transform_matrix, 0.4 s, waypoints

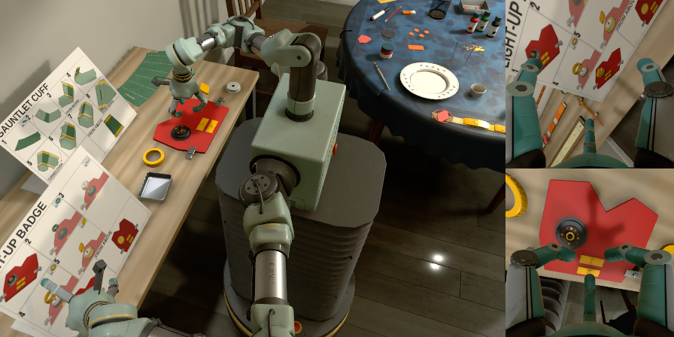R 451 -181 889, 10 -2 -100, -27 -96 0, 46, tips 0 -31 133, 27 16 133, -27 16 133. L 370 536 985, 71 -22 -66, -49 -84 -24, 142, tips 0 82 147, 71 -41 147, -71 -41 147. Base. Camera -113 730 1876, 21 -59 -78, -95 -32 -1
right matrix: 0.959 -0.266 0.095 0.451 -0.265 -0.964 -0.021 -0.181 0.097 -0.005 -0.995 0.889; gripper: 0.046; thumb: 0.000 -0.031 0.133; index: 0.027 0.016 0.133; middle: -0.027 0.016 0.133
left matrix: 0.503 -0.486 0.714 0.370 -0.493 -0.840 -0.225 0.536 0.710 -0.239 -0.663 0.985; gripper: 0.142; thumb: 0.000 0.082 0.147; index: 0.071 -0.041 0.147; middle: -0.071 -0.041 0.147
base: 0.000 0.000 0.000

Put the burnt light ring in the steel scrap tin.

right matrix: 0.991 -0.135 0.002 0.463 -0.135 -0.991 -0.002 -0.140 0.002 0.002 -1.000 0.864
left matrix: 0.502 -0.486 0.716 0.370 -0.493 -0.840 -0.225 0.535 0.711 -0.240 -0.661 0.985
